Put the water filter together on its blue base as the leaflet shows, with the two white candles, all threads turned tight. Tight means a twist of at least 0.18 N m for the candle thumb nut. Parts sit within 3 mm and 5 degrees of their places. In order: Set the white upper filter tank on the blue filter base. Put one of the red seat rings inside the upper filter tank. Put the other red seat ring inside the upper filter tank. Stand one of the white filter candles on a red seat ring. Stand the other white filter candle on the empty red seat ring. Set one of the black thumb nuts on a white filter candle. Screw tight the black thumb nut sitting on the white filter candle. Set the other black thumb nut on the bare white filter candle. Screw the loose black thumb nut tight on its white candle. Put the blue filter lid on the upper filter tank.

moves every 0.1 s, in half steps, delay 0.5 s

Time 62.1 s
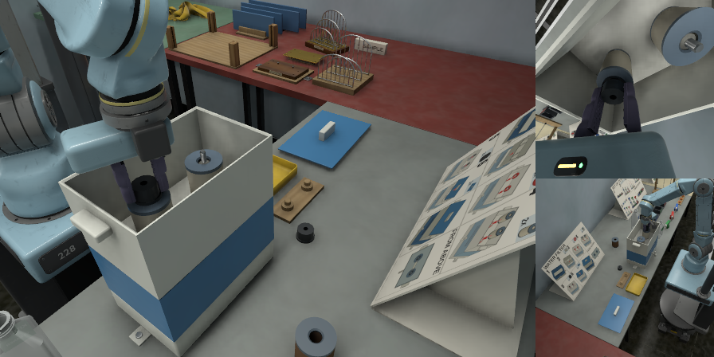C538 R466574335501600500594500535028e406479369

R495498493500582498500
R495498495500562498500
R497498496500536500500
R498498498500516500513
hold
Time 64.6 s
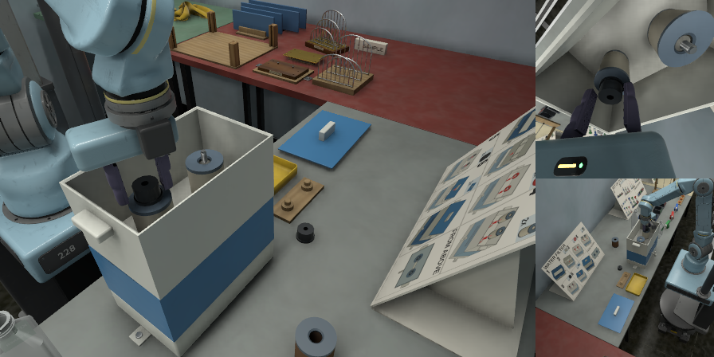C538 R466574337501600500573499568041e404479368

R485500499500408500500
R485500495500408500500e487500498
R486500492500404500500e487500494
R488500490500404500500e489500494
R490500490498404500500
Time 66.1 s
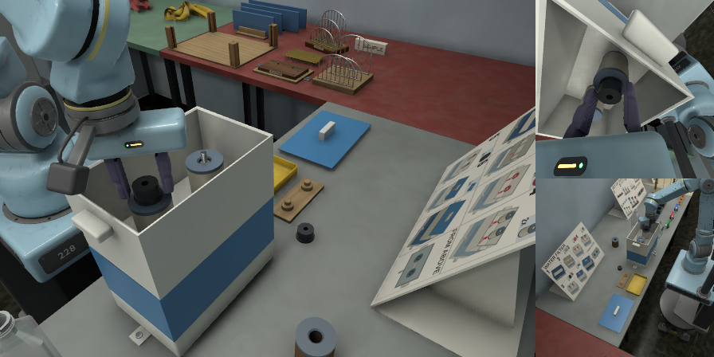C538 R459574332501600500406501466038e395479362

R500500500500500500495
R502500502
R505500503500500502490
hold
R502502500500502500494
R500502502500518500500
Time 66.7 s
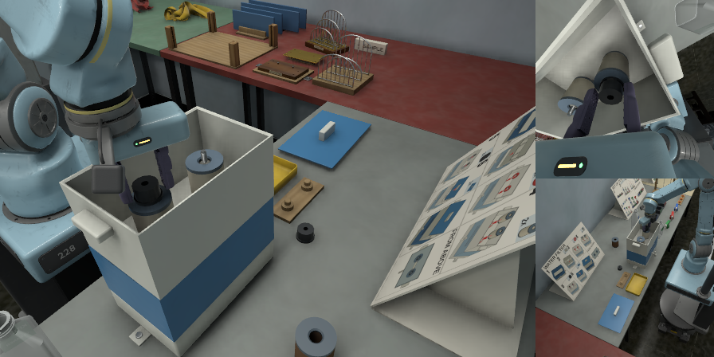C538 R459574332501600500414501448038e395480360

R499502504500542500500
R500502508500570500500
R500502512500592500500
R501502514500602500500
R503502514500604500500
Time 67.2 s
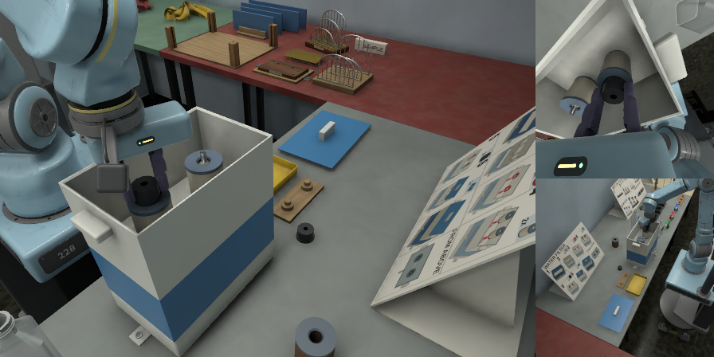C538 R460574332501600500413501450028e395480360

R507502513500602500500
R508502511500598500500
R510502510500598500500
R512502508500598500500
R511502506498598500500
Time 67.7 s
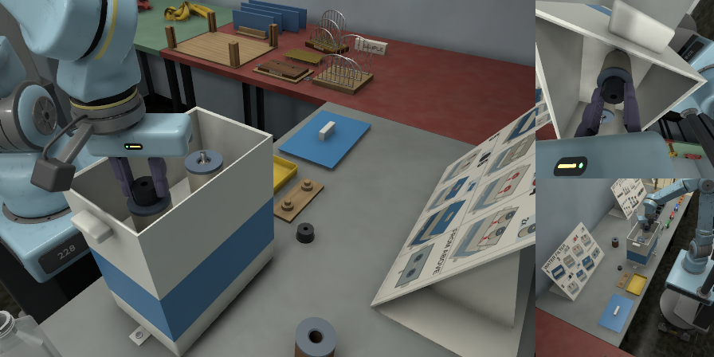C538 R460574335501600500403501524028e398478367

R513502504498598500500
R513502502500596500500
R514502499500598500500
R514502497500598500500
R511502496500596500500
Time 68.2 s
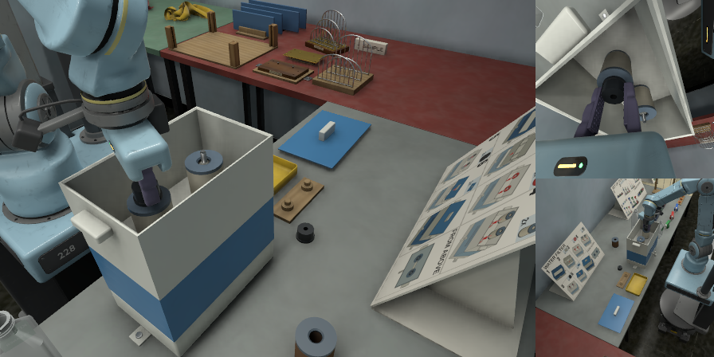C538 R462574337501600500462500592028e401478369

R511502494498598500500
R511502492498602500500
R508502490500604500500
R506502489500602500500e504504491
R502502487500602500500
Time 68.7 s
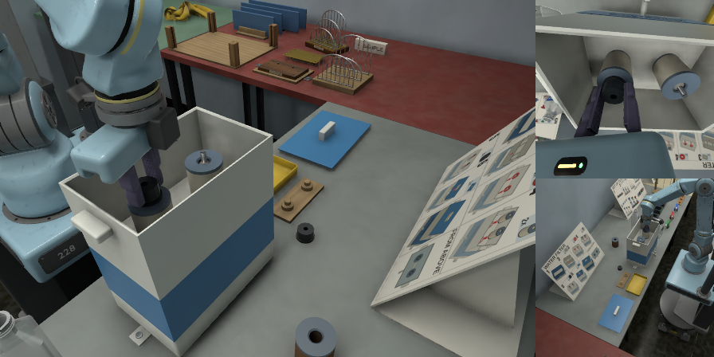C538 R465574337500600500550500587028e404479369

R499502486500604500500
R497502486500608500500
R495502487498606500500
R494502489498594500500
R495502493500574500500
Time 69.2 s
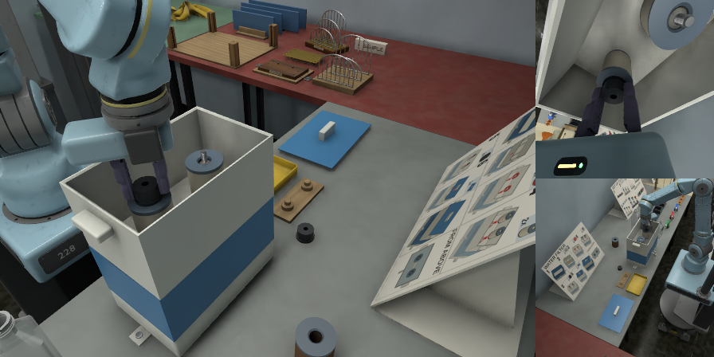C538 R467574334500600500600500509028e406479368

R495502495500550498500
R498502498498526500513
R500502498498510500500
hold
hold
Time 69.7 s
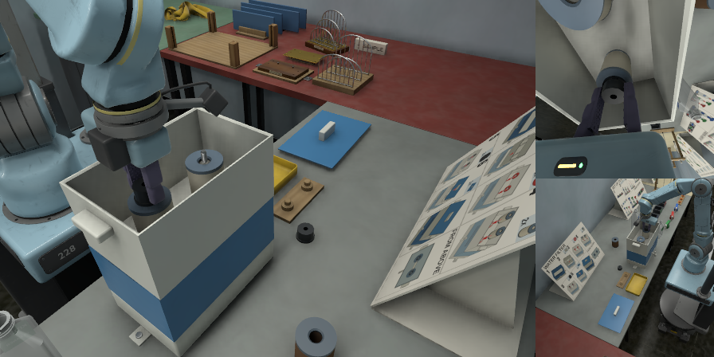C538 R465574331500600500566500425028e407479369

hold
R502500498500498500500
R505500495500496500500
R507500495500480500500
R508500500502458500500
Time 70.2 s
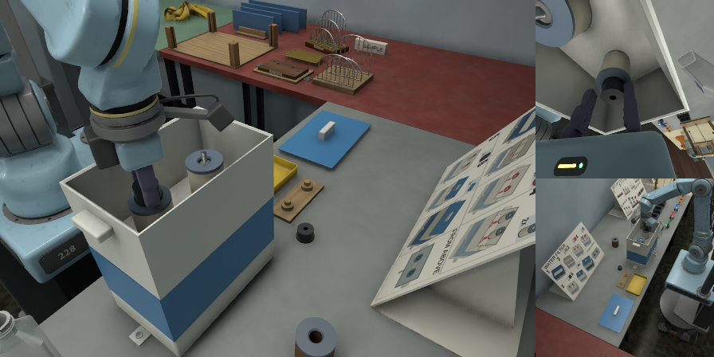C538 R465574331500600499552500414041e407479369

R508500509502434500500
R509500513500410500500
R507500515500398500500
R505500517500392500500
R501500518500394500500e491498496
R499500516500396500500e489498496
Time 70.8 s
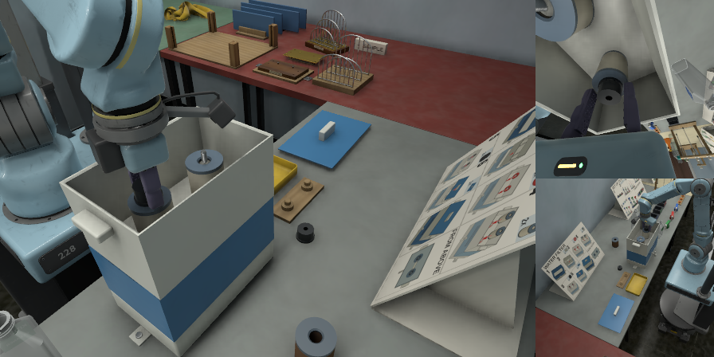C538 R467574330500600500570500428041e408480368

R495500515500398500500e490498500
R493500516500398500500
R489498514500400500500
R488500511500402500500
R487500507500402500500
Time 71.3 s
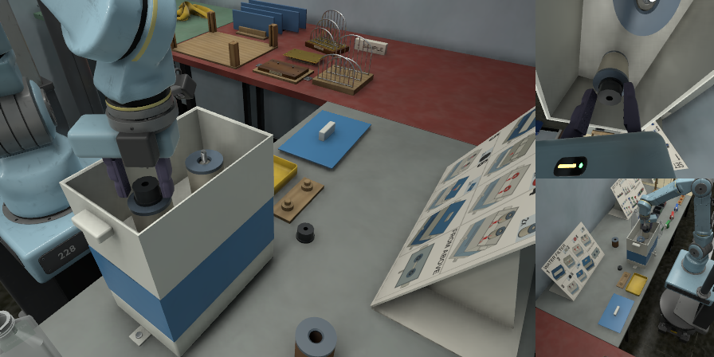C538 R468574335501600500599499517041e406479367

R485500505500402502500
R484500503500406500500
R484500499500408500500
R485500495500406500500
R485500495500406500500e487500496
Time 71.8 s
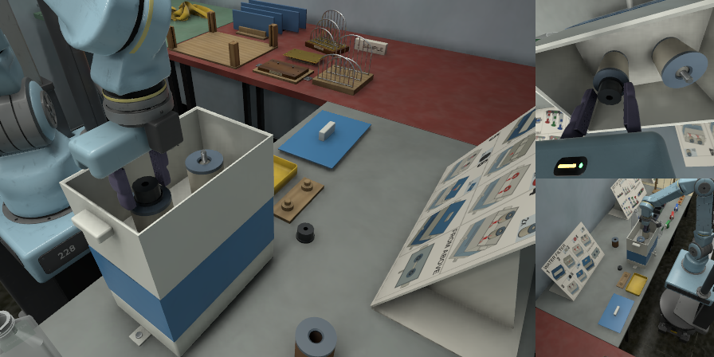C538 R465574338501600500543500590041e403478369

R486500492500406500500
R488500488500404500500
R491500487500402500500
R493500485500402500500
R497498484500402500500
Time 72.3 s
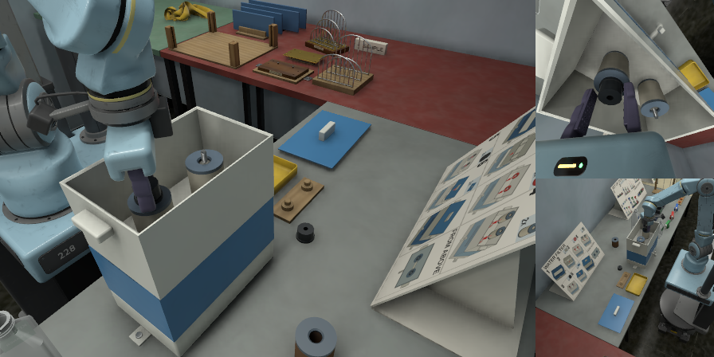C538 R461574338501600500456500590041e400478370

R499500484500398500500
R501500484500400500497e487508464
R504500487500418502500
R506500491500442502500
R506500497500472500500
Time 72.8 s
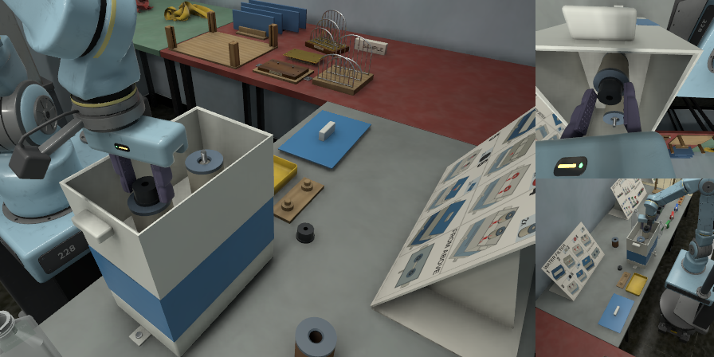C538 R459574335501600500402501520041e398478367

R502500500502492500500
hold
hold
hold
hold
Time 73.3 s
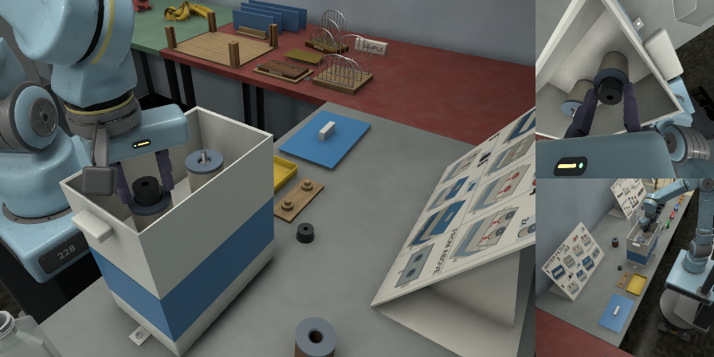C538 R459574332501600500414500449038e395480360

R500500500500500500495
R502500502500500498488
hold
hold
R500500500500500500495
R500500500500500500495
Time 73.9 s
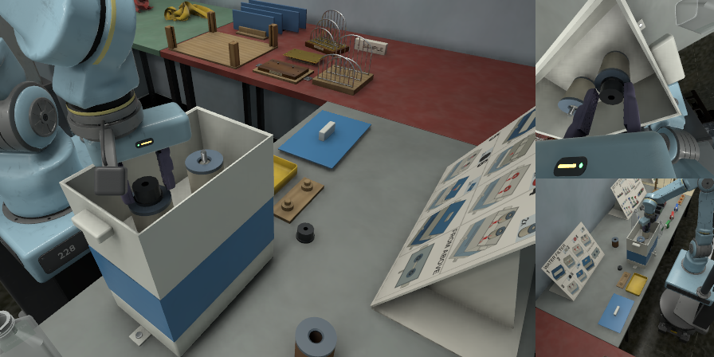C538 R460574332501600500414501448038e395480360

hold
R500500500500504500500
R499502504500524500500
R499502506500550500500
R500502510500578500500
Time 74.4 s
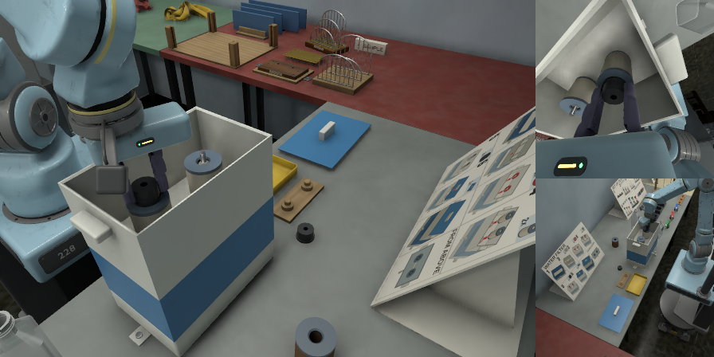C538 R460574332501600500414501448028e395480360

R500502512500596500500
R503502514500602500500
R503502514500604500500
R507502513500600500500
R508502511500598500500
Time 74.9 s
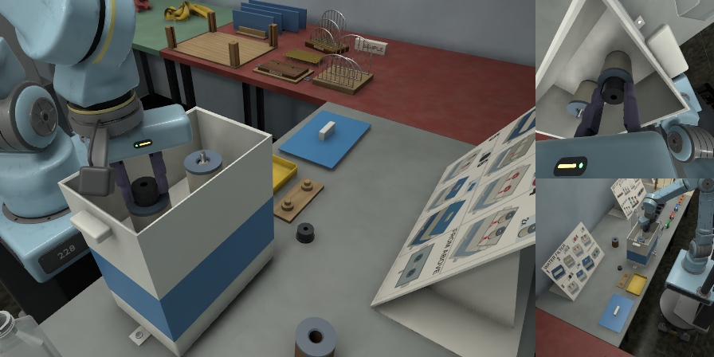C538 R459574333501600500404501473028e397479363

R510502510500598500500
R512502508500598500500
R511502506500596500500
R513502504500596500500
R515502501500598500500
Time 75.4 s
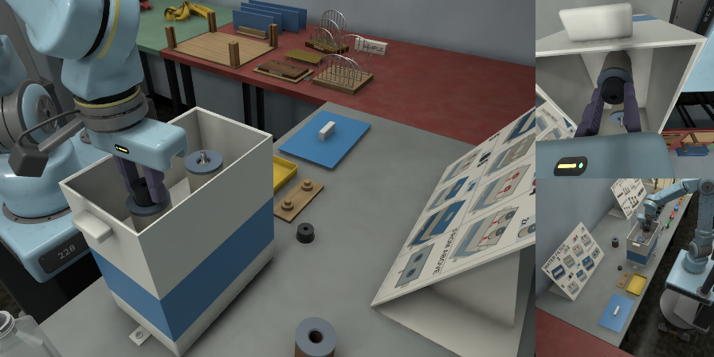C538 R460574336501600500422501563028e400478369

R514502497500598500500
R513502495500596500500
R511502494500598500500
R511502492500600498500
R508502490500602498500
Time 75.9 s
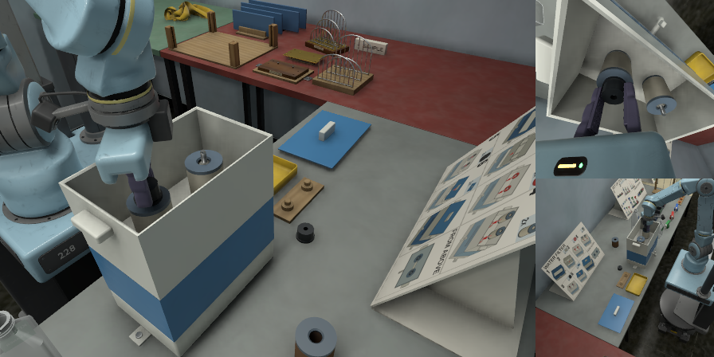C538 R463574337501600500503500600028e402478370

R508502488500602500500
R506502487500602500500e506504491
R501502485500604500500e503502493
R499502486500604500500e504502497
R497502486500606498500
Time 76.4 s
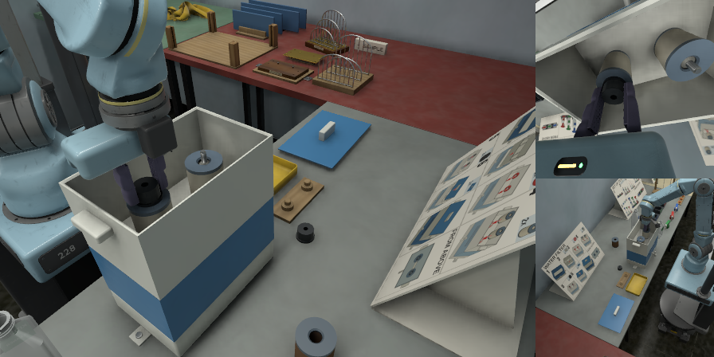C538 R466574336501600500582499557028e405479369

R493502487500604498500
R494502491500588498500
R495502493500568498500
R495502497500542500500
R498502498500520500513
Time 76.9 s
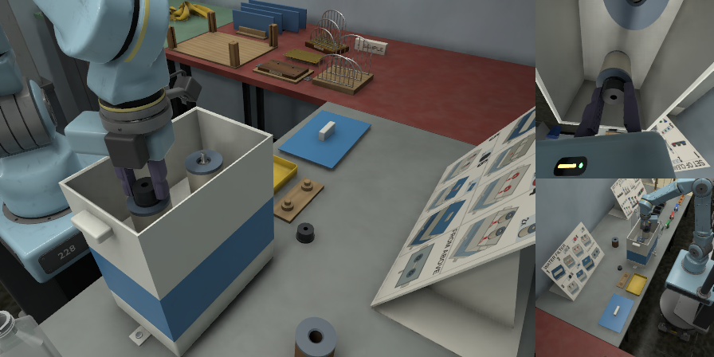C538 R466574333500600500593500463028e407479368

R500502498500506500500
hold
hold
hold
R502500498498498500500
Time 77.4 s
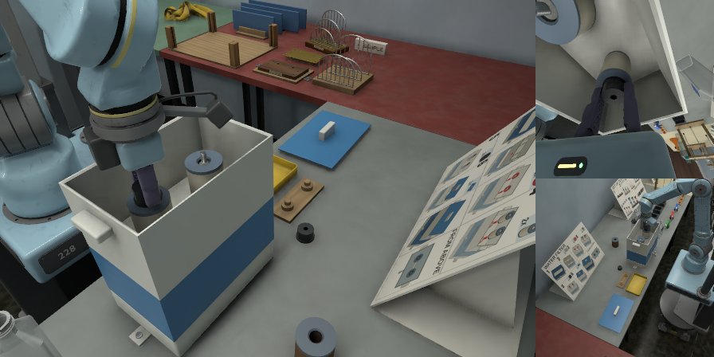C538 R465574331500600500553500415028e407479369

R505498493500492500500
R507498497500474500500
R509500502500452500500
R508500511500424500500
R509500513500404500500
R507500517500396500500
